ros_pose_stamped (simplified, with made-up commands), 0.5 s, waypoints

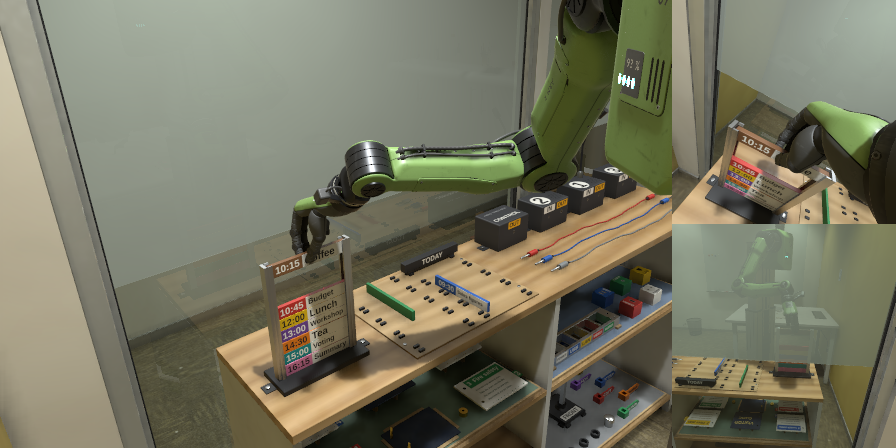R 457 -413 239, 21 0 -98, 55 -82 12, 3, tips 15 38 124, 23 57 125, 6 56 126, -10 39 58. Base. Camera 402 494 698, 0 -91 -41, -100 3 -7
pose: {position: {x: 0.4573, y: -0.4133, z: 0.2393}, orientation: {x: 0.949, y: 0.295, z: 0.102, w: 0.033}}
gripper: {position: 0.0032}
thumb: {thumb_x: 0.0145, thumb_y: 0.0381, thumb_z: 0.1243}
index: {index_x: 0.0234, index_y: 0.0567, index_z: 0.1253}
middle: {middle_x: 0.0056, middle_y: 0.0559, middle_z: 0.1256}
ring: {ring_x: -0.0099, ring_y: 0.0389, ring_z: 0.0581}
base: {forward: 0.0000, left: 0.0000, turn_left: 0.000}

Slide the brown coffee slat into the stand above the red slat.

pose: {position: {x: 0.4584, y: -0.4126, z: 0.1825}, orientation: {x: 0.949, y: 0.295, z: 0.103, w: 0.034}}
gripper: {position: 0.0000}
thumb: {thumb_x: 0.0168, thumb_y: 0.0535, thumb_z: 0.1192}
index: {index_x: 0.0221, index_y: 0.0504, index_z: 0.1235}
middle: {middle_x: 0.0058, middle_y: 0.0492, middle_z: 0.1228}
ring: {ring_x: -0.0099, ring_y: 0.0396, ring_z: 0.0574}
base: {forward: 0.0002, left: 0.0000, turn_left: 0.000}
